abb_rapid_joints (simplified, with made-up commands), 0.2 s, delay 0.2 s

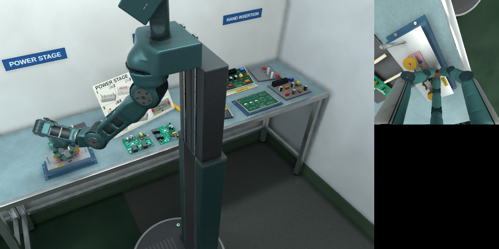R joints 40 37 57 -40 -101 -83, 399 -364 75, 0 0 -100, 80 60 0, 11, tips 0 -12 152, 13 8 152, -13 7 152. Torso joints 741. Base. Camera 350 872 1145, -33 -71 -62, -90 43 -1
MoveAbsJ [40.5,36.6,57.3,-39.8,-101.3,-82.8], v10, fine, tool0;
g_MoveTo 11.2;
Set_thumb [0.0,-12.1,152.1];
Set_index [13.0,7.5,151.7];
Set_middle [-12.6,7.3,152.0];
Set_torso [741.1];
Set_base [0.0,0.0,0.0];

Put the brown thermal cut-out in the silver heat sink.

MoveAbsJ [40.8,36.5,55.8,-39.2,-99.7,-81.8], v30, fine, tool0;
g_MoveTo 0.0;
Set_thumb [0.0,-9.6,150.8];
Set_index [9.1,6.5,149.7];
Set_middle [-7.3,5.1,149.7];
